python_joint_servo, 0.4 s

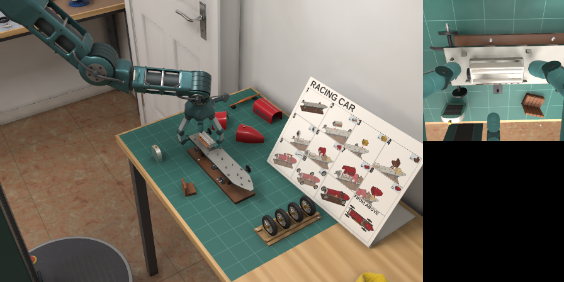R joints 25 33 49 39 -84 86, 532 -136 96, -2 -2 -100, -43 -90 2, 91, tips 0 -54 153, 49 28 153, -45 26 152. Torso joints 813. Base. Camera 65 -1184 997, 34 71 -62, 90 -44 -2
arm.servo_j([0.433, 0.572, 0.861, 0.680, -1.464, 1.498])
arm.gripper.move(0.091)
arm.move_thumb(0.000, -0.054, 0.153)
arm.move_index(0.049, 0.028, 0.153)
arm.move_middle(-0.045, 0.026, 0.152)
torso.move(0.813)
base.move(0.000, 0.000, 0.000)

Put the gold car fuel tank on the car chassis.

arm.servo_j([0.488, 0.429, 1.379, 0.791, -1.632, 1.704])
arm.gripper.move(0.090)
arm.move_thumb(0.000, -0.053, 0.153)
arm.move_index(0.046, 0.027, 0.153)
arm.move_middle(-0.046, 0.026, 0.152)
